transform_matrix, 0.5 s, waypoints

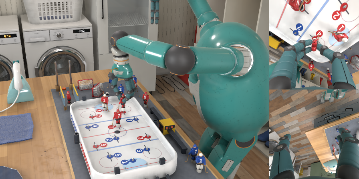R 310 -310 313, 1 0 -100, 0 100 0, 126, tips 0 -75 146, 12 74 147, -12 74 147. L 460 215 117, -4 3 -100, 82 -57 -5, 9, tips 0 14 145, 12 -13 147, -12 -13 146. Base. Camera 441 1407 718, -2 -90 -43, -100 2 1
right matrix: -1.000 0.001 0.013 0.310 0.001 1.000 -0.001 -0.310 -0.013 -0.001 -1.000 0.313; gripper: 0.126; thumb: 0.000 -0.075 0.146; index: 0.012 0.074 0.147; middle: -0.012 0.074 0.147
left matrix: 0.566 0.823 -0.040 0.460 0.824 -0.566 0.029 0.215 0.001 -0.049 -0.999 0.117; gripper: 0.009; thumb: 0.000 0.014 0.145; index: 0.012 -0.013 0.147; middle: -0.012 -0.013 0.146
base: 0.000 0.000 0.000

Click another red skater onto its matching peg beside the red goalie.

left matrix: 0.566 0.823 -0.040 0.460 0.824 -0.565 0.028 0.215 0.001 -0.049 -0.999 0.104; gripper: 0.000; thumb: 0.000 0.004 0.141; index: 0.012 -0.005 0.144; middle: -0.012 -0.006 0.144
